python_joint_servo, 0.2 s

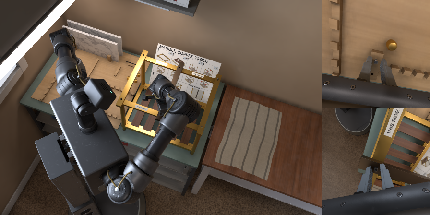R joints 116 -17 -121 93 -50 23 -142, 438 84 383, 0 0 -100, 29 96 0, 20. L joints 44 75 -124 103 -12 -23 -37, 163 521 47, -1 0 -100, 64 -77 0, 21. Torso joints 923. Base. Camera -25 -571 1849, 28 40 -87, 87 -49 5
right.servo_j([2.028, -0.298, -2.112, 1.631, -0.868, 0.400, -2.470])
right.gripper.move(0.020)
left.servo_j([0.761, 1.314, -2.165, 1.792, -0.202, -0.397, -0.650])
left.gripper.move(0.021)
torso.move(0.923)
base.move(0.000, 0.000, 0.000)

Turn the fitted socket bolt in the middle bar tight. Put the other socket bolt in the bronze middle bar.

right.servo_j([2.021, -0.298, -2.110, 1.630, -0.875, 0.393, -2.472])
left.servo_j([0.755, 1.308, -2.166, 1.785, -0.195, -0.397, -0.649])
